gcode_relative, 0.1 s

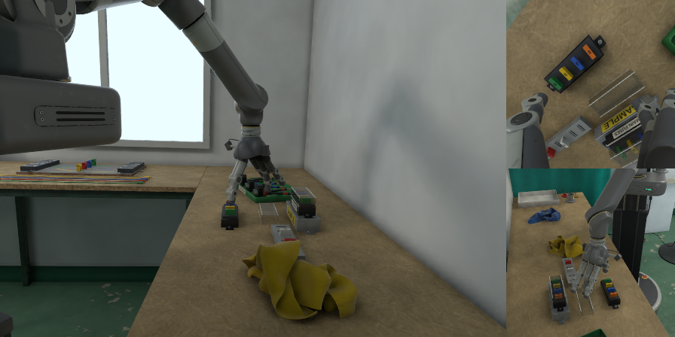R 682 -95 96, 4 -2 -100, 94 -33 5, 152, tips 0 -90 176, 30 124 157, 0 87 178, -30 125 157. Base. Camera -237 -450 338, 92 35 -17, 36 -93 3

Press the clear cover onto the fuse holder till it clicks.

G91 G1 X5.4 Y-4.0 Z-0.2 A0.0 B0.1 C3.9 S152.3
